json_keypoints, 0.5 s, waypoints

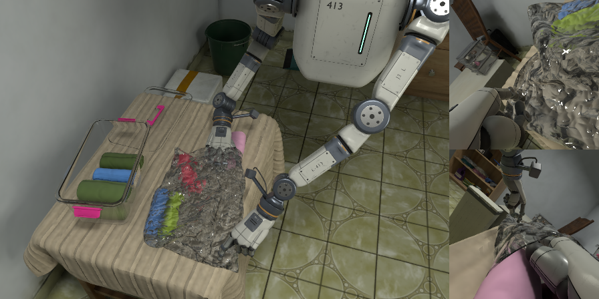R 216 -276 521, 47 8 -88, 86 19 48, 0, tips 64 95 80, 23 80 105, 4 84 111, -13 78 106, -31 69 91. L 467 -142 517, 10 -7 -99, -84 53 -12, 0, tips 33 -78 94, 29 -110 121, 5 -40 64, -10 -38 58, -22 -38 55. Camera 979 1 1458, -65 -23 -72, -31 95 -2
{"right": {"points": [159.3, -285.8, 626.7, 207.1, -277.6, 516.5, 224.2, -273.8, 526.0], "thumb": [64.3, 95.2, 79.6], "index": [22.7, 80.1, 104.5], "middle": [4.5, 84.3, 110.8], "ring": [-13.5, 78.2, 105.6], "little": [-31.3, 68.6, 91.0]}, "left": {"points": [454.9, -133.7, 636.0, 458.3, -136.5, 515.7, 475.1, -147.1, 518.1], "thumb": [32.5, -78.0, 94.4], "index": [28.7, -109.6, 121.3], "middle": [5.1, -40.2, 63.8], "ring": [-10.0, -37.5, 58.4], "little": [-22.2, -37.7, 54.9]}}

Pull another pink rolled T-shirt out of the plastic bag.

{"right": {"points": [198.1, -279.9, 627.8, 245.6, -271.2, 517.5, 262.8, -267.3, 527.0], "thumb": [65.2, 95.4, 79.6], "index": [22.6, 79.9, 104.3], "middle": [4.4, 84.8, 111.3], "ring": [-13.5, 78.1, 105.5], "little": [-31.3, 68.5, 91.0]}, "left": {"points": [454.4, -133.0, 632.7, 456.3, -134.0, 512.3, 473.1, -144.6, 514.3], "thumb": [33.1, -78.4, 94.9], "index": [28.6, -105.1, 122.9], "middle": [5.1, -40.2, 63.7], "ring": [-10.0, -37.5, 58.7], "little": [-21.9, -37.1, 54.7]}}
